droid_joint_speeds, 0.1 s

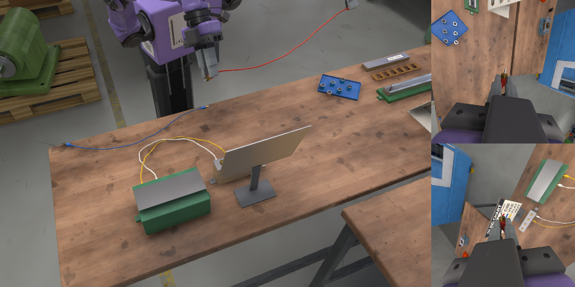R joints 152 15 31 57 -19 -87 113, 645 -260 509, 55 -15 -82, -80 -37 -47, 12. L joints 153 25 35 60 -23 -92 114, 627 318 508, 53 10 -84, 82 -32 48, 12. Torso joints 782. Base. Camera 1245 -667 1069, -53 38 -76, 58 81 -1

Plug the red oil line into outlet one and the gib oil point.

[-0.01, -0.01, 0.00, -0.02, 0.01, -0.02, 0.00, 1.00, -0.02, 0.00, 0.00, -0.01, 0.00, 0.01, -0.01, 1.00, 0.000, -0.024, 0.000, 0.02]
